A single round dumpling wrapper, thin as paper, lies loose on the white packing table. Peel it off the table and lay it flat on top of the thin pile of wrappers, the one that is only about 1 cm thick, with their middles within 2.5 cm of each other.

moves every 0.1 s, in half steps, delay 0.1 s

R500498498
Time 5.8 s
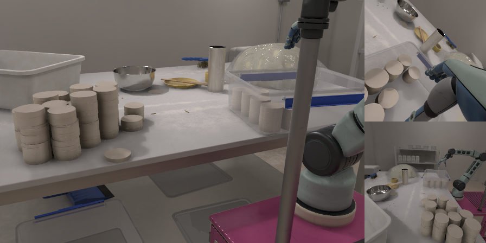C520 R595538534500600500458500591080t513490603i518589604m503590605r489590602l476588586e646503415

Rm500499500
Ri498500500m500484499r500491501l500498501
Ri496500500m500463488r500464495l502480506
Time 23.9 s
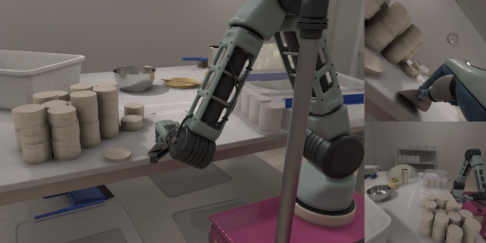C520 R484594467477575562468434568000t513535606i514545606m505537562r492534555l482533549e557494455

R484452527486498499500m500500497r500500498l501500498
R486456523488496499500r500501498
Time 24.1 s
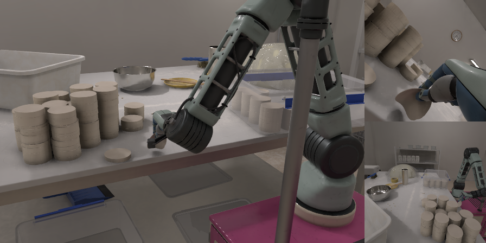C520 R482588470478579557466439572000t513535606i515545606m505537560r492534553l482533548e564491459

R493470515492498499500m500500498l500501498
R498486506
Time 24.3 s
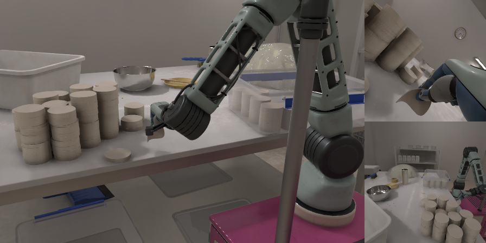C520 R480584472478582553465442574000t513535606i515545606m505537558r492535552l482533547e570488461

Rr500500499
hold
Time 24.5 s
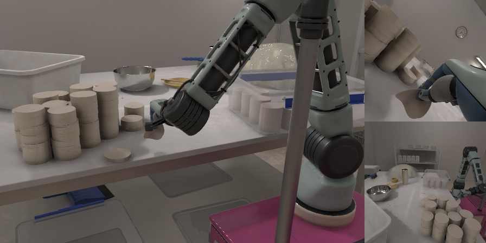C520 R480584473478582553465443574000t513535606i515545606m505537558r492535551l482534546e570488462

hold
hold
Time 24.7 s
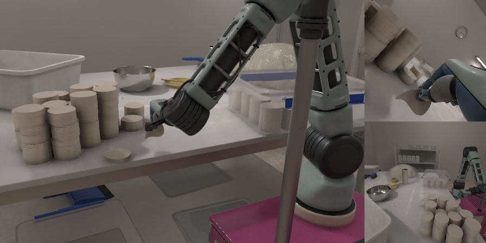C520 R480584473478582553465443574000t513535606i515545606m505537557r492534551l482534546e570488462

R500500498
R500502498
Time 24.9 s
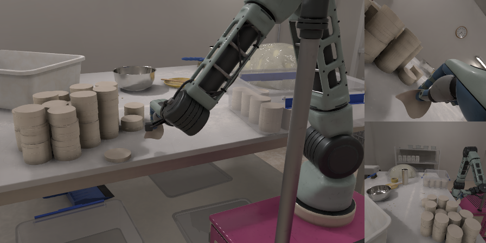C520 R480584473478582553465443574000t513535606i515545606m505537557r492534551l482534546e570488462

hold
hold
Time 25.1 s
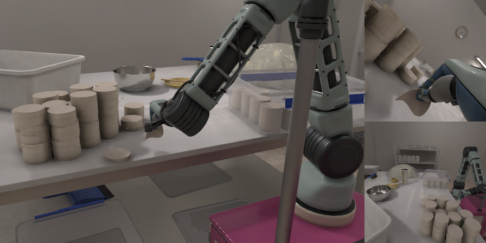C520 R480584472478582553465443574000t513535606i515545606m505537557r492534551l482534546e570488462

hold
hold
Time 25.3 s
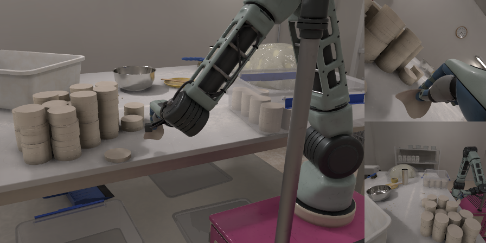C520 R480584472478582553465443574000t513535606i515545606m505537557r492534551l482534546e570488461

hold
hold
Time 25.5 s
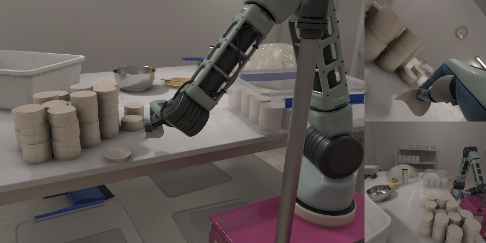C520 R480584472478582553465443574000t513535606i515545606m505537557r492534551l482534546e570488461

hold
hold
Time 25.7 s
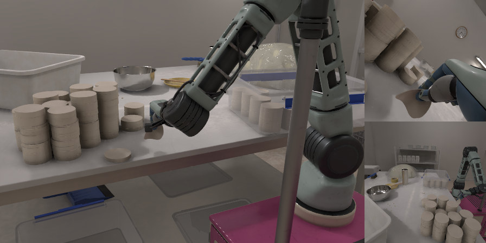C520 R480584472478582553465443574000t513535606i515545606m505537557r492534551l482534546e570488461

hold
hold
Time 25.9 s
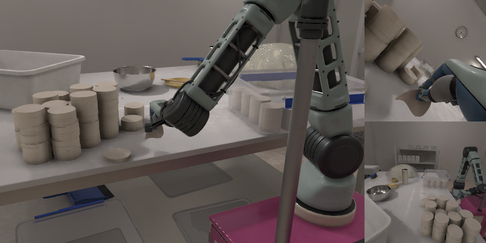C520 R480584472478582553465443574000t513535606i515545606m505537557r492534551l482534546e570488461

hold
hold
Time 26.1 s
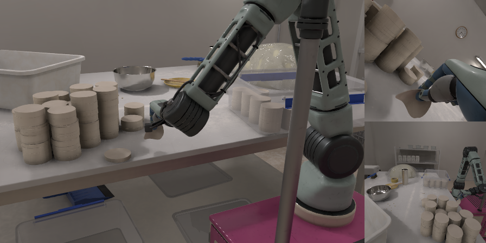C520 R480584472478582553465443574000t513535606i515545606m505537557r492534551l482534546e570488461

hold
R478500501
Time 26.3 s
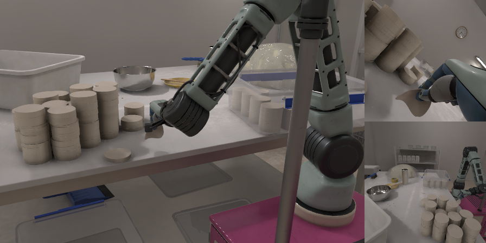C520 R480584472478582553465443574000t513535606i515545606m505537557r492534551l482534546e570488461

R452502505
R435504510
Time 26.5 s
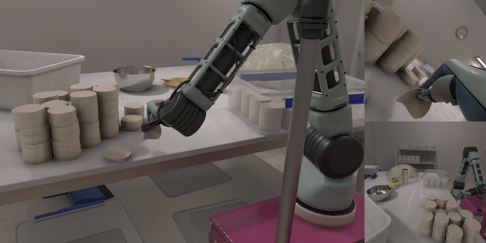C520 R477584473478582553465443574000t513535606i515545606m505537557r492534551l482534546e568489461

R427504511
R421504511
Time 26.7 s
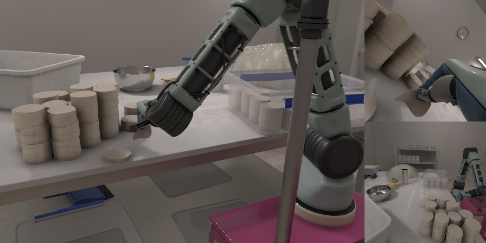C520 R469585474478582553465443574000t513535606i515545606m505537557r492534551l482534546e563491462

R425504511
R430508505
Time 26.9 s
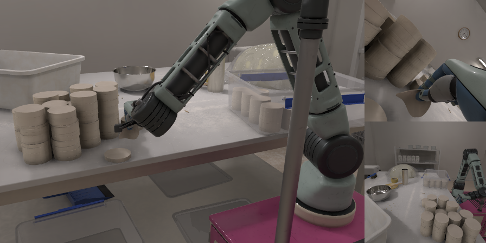C520 R460586475478582553465443574000t513535606i515545606m505537557r492534551l482534546e557494462

R440514496
R471518482
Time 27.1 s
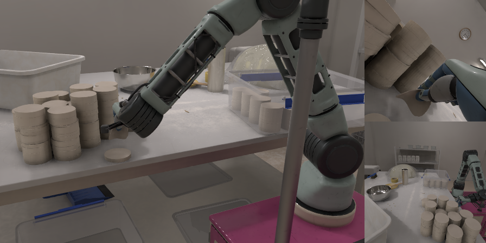C520 R452587475478582553465443574000t513535606i515545606m505537557r492534551l482534546e551497462

R500520470502500502500
R516520463506500504500
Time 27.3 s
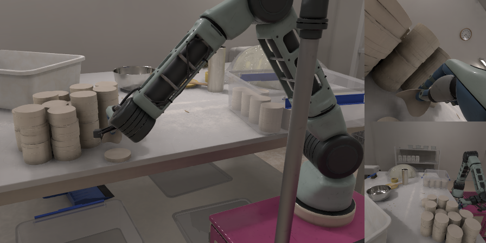C520 R450589473478582553465443574000t513535606i515545606m505537557r492534551l482534546e546499461

R518518465508500503500
R518514465508500503500
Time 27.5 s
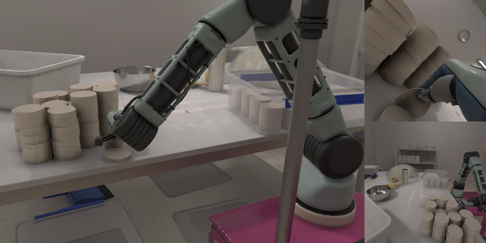C520 R452592469477580555466440573000t513535606i515545606m505537557r492534551l482534546e545500459

R516514469508500505500
R514514471510500505500
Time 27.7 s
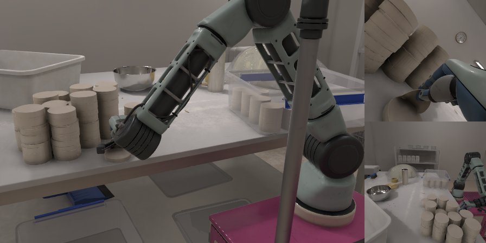C520 R454594465475577558467437570000t513535606i515545606m505537557r492534551l482534546e543502456

R512514475510500503500
R512512475508500503500
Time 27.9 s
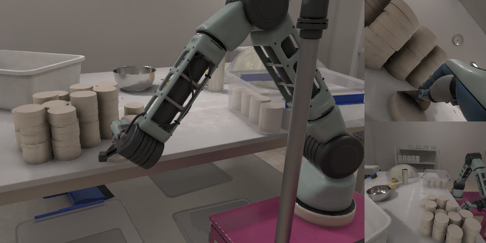C520 R455595463474575561468434568000t513535606i515545606m505537557r492534551l482534546e542503454

R511512479508502503500
R507506487
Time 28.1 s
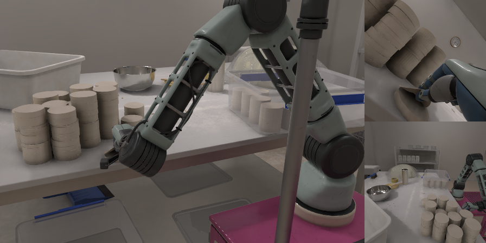C520 R456597460473573563469432566000t513535606i515545606m505537557r492534551l482534546e540504452

hold
R502498498
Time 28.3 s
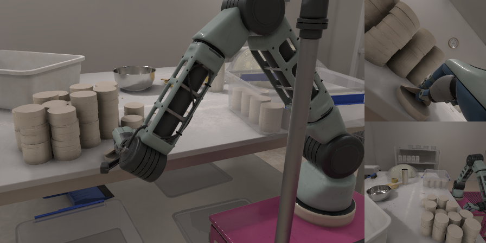C520 R456597460473572564470431565000t513535606i515545606m505537557r492534551l482534546e539505451

hold
R502498500i500491497
R502498502t500506498i500494498m500500501r500500501l501500501
R500496502t500502499i500498499m500500503r500499502l501499502
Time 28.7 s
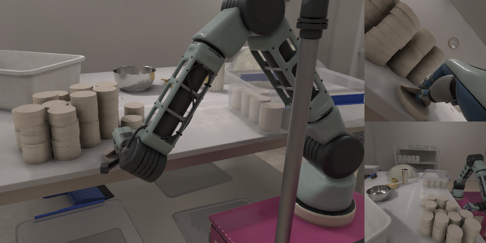C520 R456597459473572564470431565000t512534606i514545606m505537557r492534551l482534546e539505451

R500496502t501494499i500506500m500500505r500499504l500499503
Rt501499499i500501500l500499503
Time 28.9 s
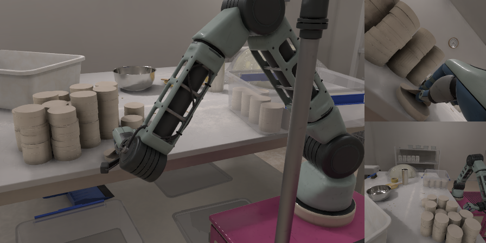C520 R456597460473572564470431565000t512534606i514545606m505536559r492534552l482533547e539505451

R504496494494500498500t501491498i499508499
R507496485490500497500t500497499i499502499r500500501
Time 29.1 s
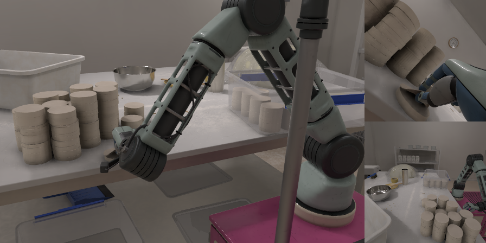C520 R456597460473572564470431565000t513532605i514548606m505536562r492533554l482533549e539505451

R511494481486500495500t500493500i499507500
R513494479483500493500i499504500
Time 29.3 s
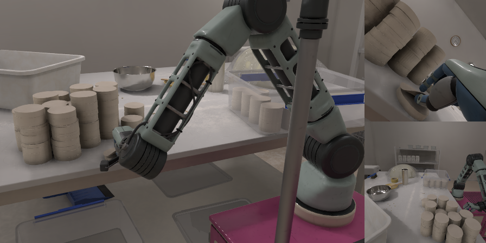C520 R457597458474575561469434568002t513528604i513550605m505537563r492533555l482532550e540504452

R510488477485498493500t500494500i500507500
R510480477488500495500t500497500i500503500
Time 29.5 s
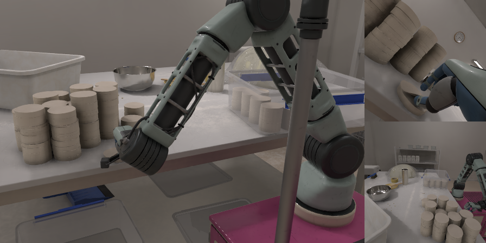C520 R458597456476579556467439572007t513525604i513553605m505537563r492533555l482532550e542503453

R509468483t500494500i500506500
R507462487498500498500t500496500
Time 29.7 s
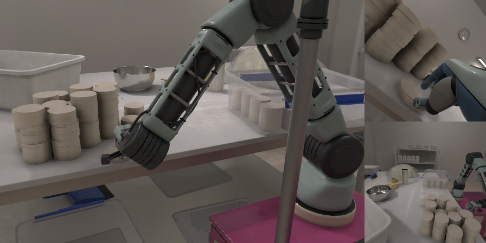C520 R459595453478582553466443575011t513523604i513556605m505537563r492533555l482532550e545501453

R507460489t500494500i500506500
R505460490t500497500i500503500
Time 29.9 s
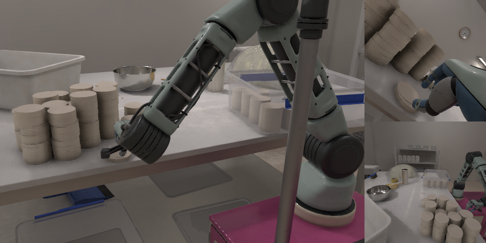C520 R460591452479583552465444575015t513520604i513559605m505537563r492533555l482532550e547499453

R505462490t500494500i500505500
R505464492t500496500
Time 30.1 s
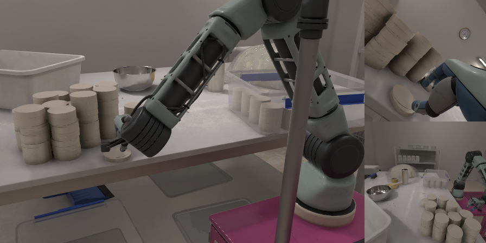C520 R460587451479583552465444575019t513517604i513562605m505537563r492533555l482532550e550498454

R504478496
hold
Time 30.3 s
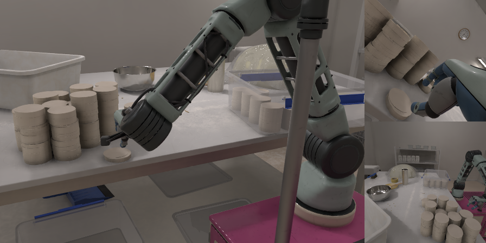C520 R460582450479583552465444575024t513514604i513565605m505537563r492533555l482532550e552497454

R502498498
hold
